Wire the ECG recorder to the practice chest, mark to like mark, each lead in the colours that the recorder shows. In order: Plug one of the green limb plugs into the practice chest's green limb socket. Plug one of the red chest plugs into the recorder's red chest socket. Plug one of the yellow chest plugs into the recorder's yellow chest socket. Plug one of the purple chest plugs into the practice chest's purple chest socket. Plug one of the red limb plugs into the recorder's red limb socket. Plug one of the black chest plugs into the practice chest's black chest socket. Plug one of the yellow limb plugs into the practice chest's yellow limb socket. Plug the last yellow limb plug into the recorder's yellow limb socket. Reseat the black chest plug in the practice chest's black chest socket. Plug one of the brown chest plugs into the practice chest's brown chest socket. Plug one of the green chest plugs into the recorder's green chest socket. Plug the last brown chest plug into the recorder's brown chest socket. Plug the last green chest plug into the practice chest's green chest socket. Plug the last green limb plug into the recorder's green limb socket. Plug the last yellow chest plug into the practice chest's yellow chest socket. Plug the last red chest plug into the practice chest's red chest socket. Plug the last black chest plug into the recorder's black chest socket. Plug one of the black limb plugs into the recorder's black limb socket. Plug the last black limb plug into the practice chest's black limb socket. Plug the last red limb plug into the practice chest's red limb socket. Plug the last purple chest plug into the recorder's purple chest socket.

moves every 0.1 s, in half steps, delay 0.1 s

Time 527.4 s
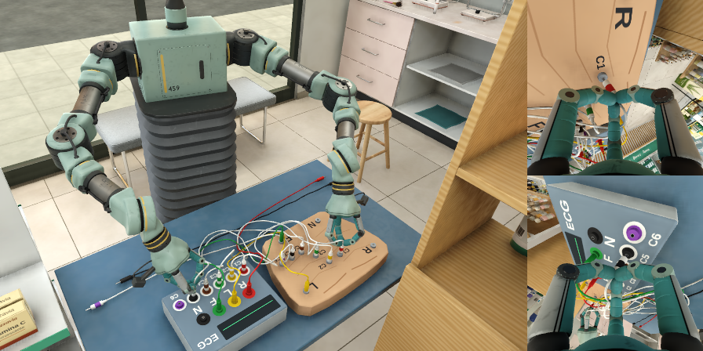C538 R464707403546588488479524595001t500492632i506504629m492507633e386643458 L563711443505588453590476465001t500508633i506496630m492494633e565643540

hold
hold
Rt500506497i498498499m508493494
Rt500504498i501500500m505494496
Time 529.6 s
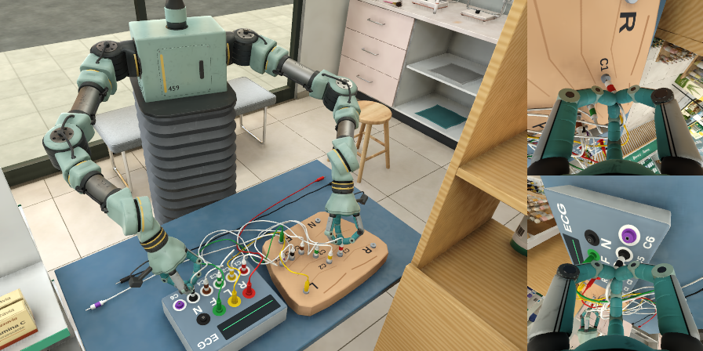C538 R463708403546588488479524595002t500492633i507504630m492507633e385643458 L563712445505588453590476465001t500508633i505496630m492493633e566643541

R497528501t500507495i496497497m510492492 L500530504
R497528503t500508494i495497496m511492491 L500532504
R497526503t500509494i494496495m512491490 L500532506
R497526503i495497496m512491491 L500532506504500501500
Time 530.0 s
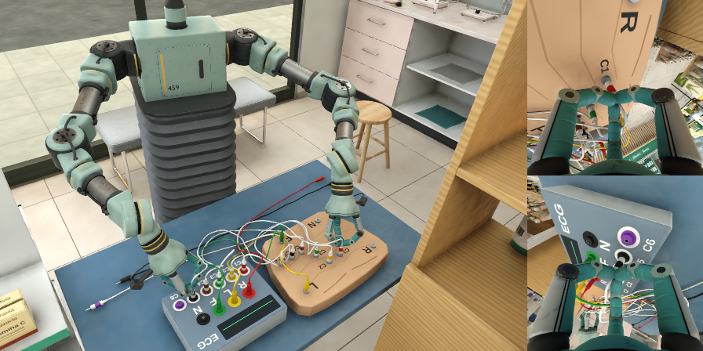C538 R463710403546588488479525595001t500492632i506504629m492507633e386645458 L563713444505587452590476465001t500509632i505496629m492493633e565644541

R497522503 L499522504
R497512503 L499512504
R495502502 L498500506
R495498502 L498498506
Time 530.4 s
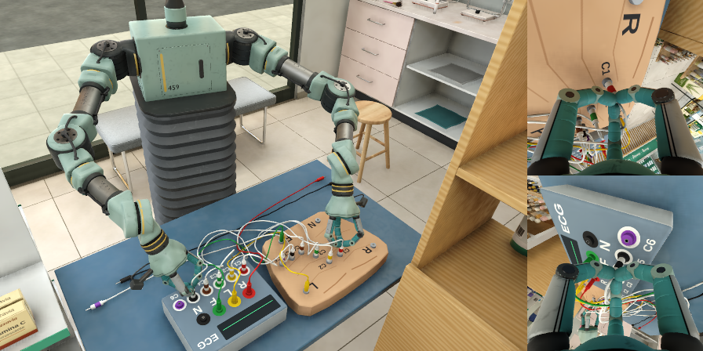C538 R464710403546588487479525595001t500491632i506504629m491507632e386645458 L564714445505588452591476465001t500509632i505497629m492493633e565645541

hold
hold
hold
R496498505t500507495i496497497m510492492 L496498505t500492495i495503496m510508492
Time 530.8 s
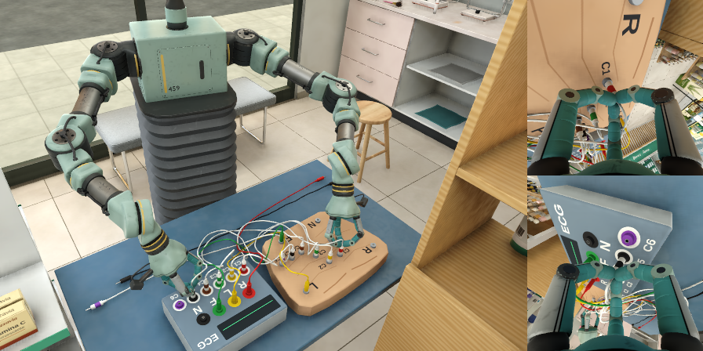C538 R463709403546588488479524595001t500492632i506504630m492507633e385644458 L564713445504588453591477465001t500509632i505496630m492493633e566644541

R496494505t500501497i501500499m503496495 L497496503t500499497i501500499m503504495
Rt500493499i508504502m496500498 L497494503t500507500i508496502m496499499
R495490502t500491500i510505503m493502499 L496490505t500509501i510495503m493498500
R494484504t500491501m492503500 L497484507t500509501m492497501
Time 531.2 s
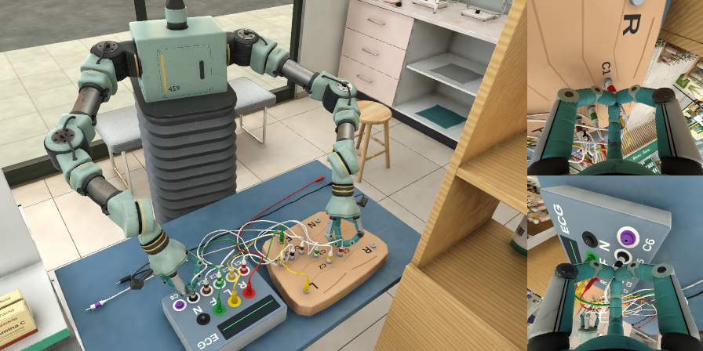C538 R463709403545588488479524595004t500490632i507504629m491506632e385644458 L564714445504588453591477465004t500510632i507496630m491494632e566644541

R489480506t500495501m495503501 L497480512m495498501
R479470509t500499500m498501501 L498472521t500501499
R469460514 L498464533
R454454525498494506500 L498458555t500499500
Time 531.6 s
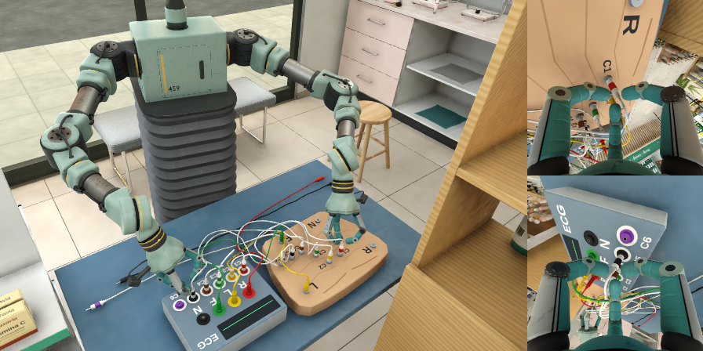C538 R462707404545588488479524595020t500482632i515509632m484509632e383642458 L563711446504588453591477464020t500519632i515491633m484491633e567643543

R439458534494486515500 L498460577504502500500
R435468539493478523500 L500466599514508497500
R442482539491472529500 L502476610524514494500
R449494538491468533500 L503486611533518494500
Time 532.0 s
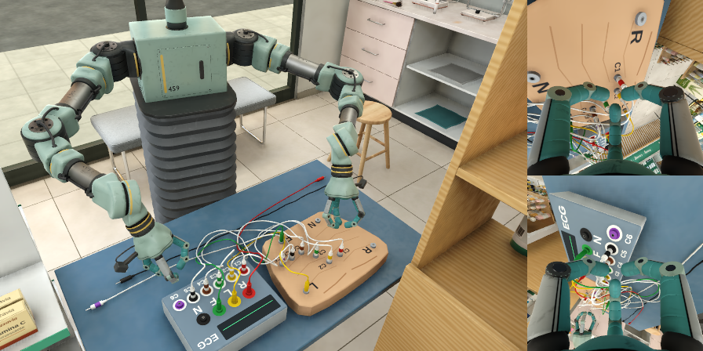C538 R453700408540591488471525592020t500482632i516509632m484509633e373636458 L563705458505589455590477463020t500518632i515491633m484491633e573638553

R454502534491468535500 L504496605535520492500
R457506533491468535500 L505500597538522491500
R460508531489468532500 L503504589538522491500
R462510532489468532500 L501504584538522491500
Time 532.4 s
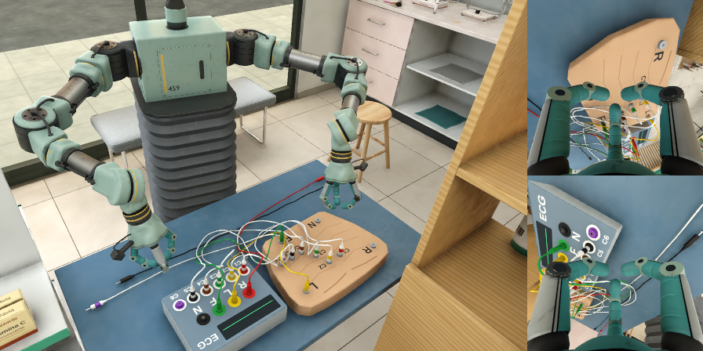C538 R444700414523597489450522584020t500482632i516509632m484509633e371630458 L564704477505596473584481449020t500518632i515491633m484491633e576632560

R464512531489468532500 L502506582538522491500
R467512530489468534500 L501506580538522491500
R469514531489470534500 L501508578539522489500e497476486
R469514531491470535500 L502510576539522489500
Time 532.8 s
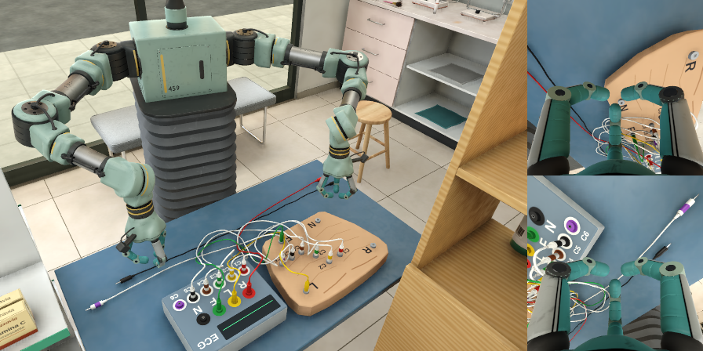C538 R437703419507599485431515571020t500482632i516509632m484509633e371626457 L565705491508600494575490435020t500518632i515491633m484491633e577628562

R469516531491470533500 L502510576539522489500
R467518530489468532500 L501512578538522491500
R467522530489468532500 L501516580538520491500
R467524530489468534500 L500520582538522491500
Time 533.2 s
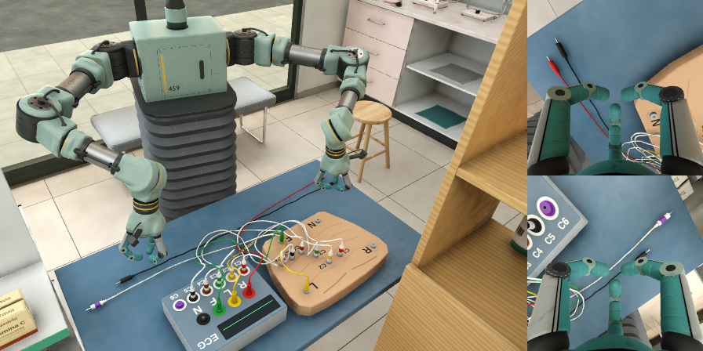C538 R432706424490597479417504556020t500482632i516509632m484509633e374622457 L566707505514598515566502425020t500518632i515491633m484491633e576625560

R467528530489468534500 L500524586538522491500
R466534527489468534500 L503532591538522491500
R466540527489470532500 L503540596536520491500
R466552525489470532500 L503552589531516493500
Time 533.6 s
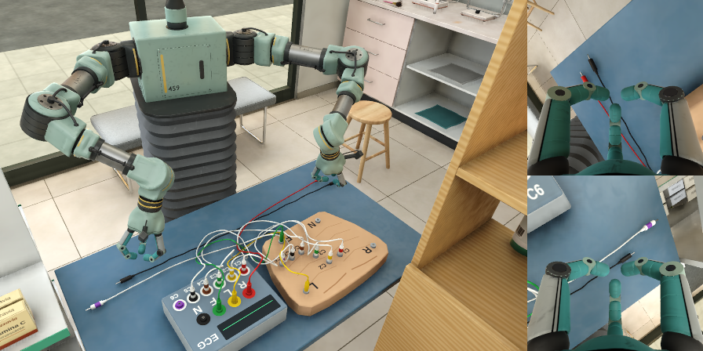C538 R426711428476592469409489539020t500482632i516509632m484509633e379621456 L567712520522591534556517419020t500518632i515491633m484491633e576625559

R468562522490472531500 L504558577522512494500
R473564513494478521500 L504558555512508496500
R480558507497488512500 L503550536505504498500
R488536502 L502532518
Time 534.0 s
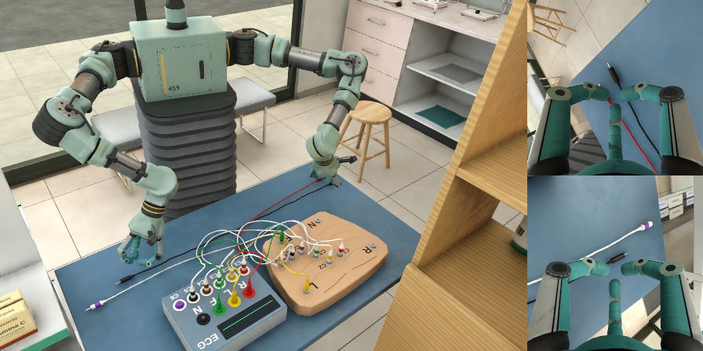C538 R420721431466585459406474525020t500482632i516509632m484509633e386625456 L568721534529584545550527418020t500518632i515491633m484491633e576629559

R493518502
hold
hold
hold
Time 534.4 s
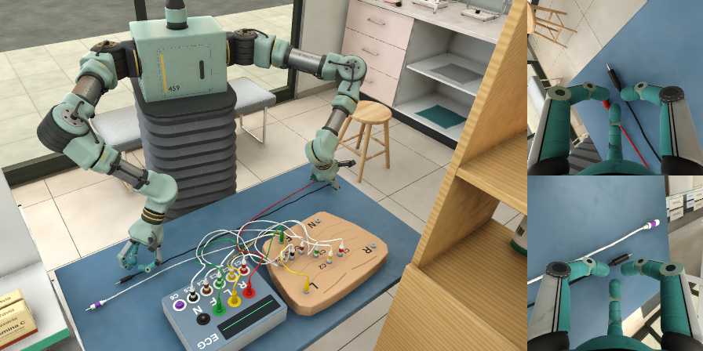C538 R419726431465584458407473523020t500482632i516509632m484509633e387628456 L568726536530584546550527418020t500518632i515491633m484491633e576632559

hold
hold
R498498499
hold
L498498499
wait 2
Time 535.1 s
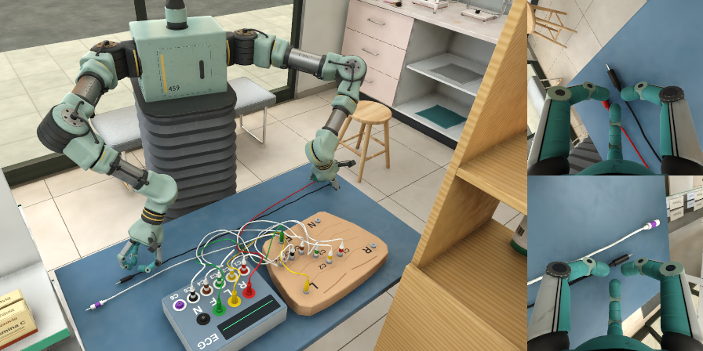C538 R419726431465584458407473523020t500482632i516509632m484509633e387629456 L568726536529584545550527418020t500518632i515491633m484491633e576632559

hold
R492512493500502500500 L502510512500504500500m501500500
R484526485498504499500t500503499i497498498m503498498 L507522520500506500500t500498499i497502498m504502498
R482534484t500502500i498499500m502499500 L510530523500506500500t500498500i499501500m502501500
R485530488t500503499i496498498m504498498 L510528519t500497499i496502498m504502498
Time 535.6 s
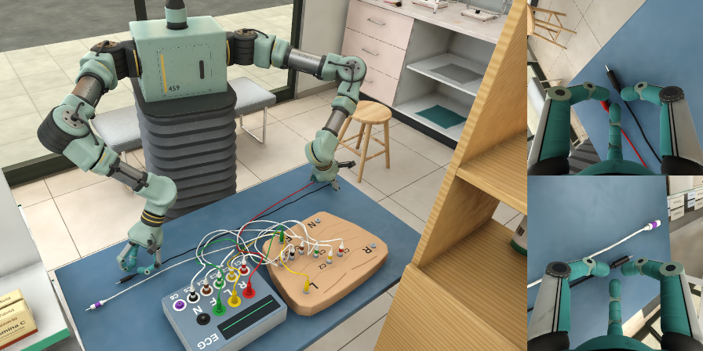C538 R418728430465584459407473524019t500483632i515508632m485509632e387630456 L569728537530584545548527417019t500517632i515492632m485491632e576633559

R490524492500500500500t500499501i501501501m499500501 L505522510t500501501i500500501m500500501
R495516496t500499501i500501501m500500501 L502516507t500500501
R498510499t500499501i501501501
L497504501
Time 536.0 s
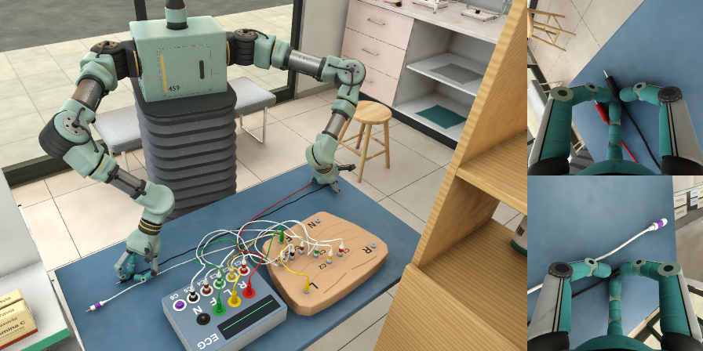C538 R416732428465584458407473525015t500485632i514508632m486508632e386634456 L571732539531584545547527416015t500516632i513493632m487492632e576636561

Lm499500500
Lt500501500
Rt500504501i496497500m504497500 Lt500495500i496502500m503503500
hold
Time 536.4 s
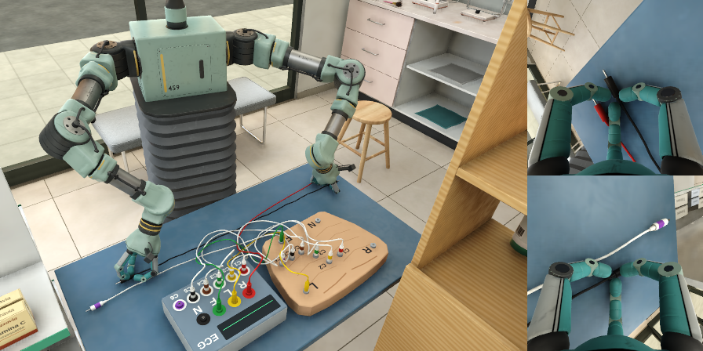C538 R417732428465584459407473525015t500485632i514508632m487508632e386634456 L571732539531584544547526416015t500515632i513492633m487492632e576636561

R495506502t500504501 Lt500498501i499500500
Rt500505500i501500500m499499500 Lt500502500i500501499m504503500
Rt500505500i501501500 Lt500498498i497504497m502502498
Rt500502499i497498499m503497498 Lt500496497i494505496m504503496
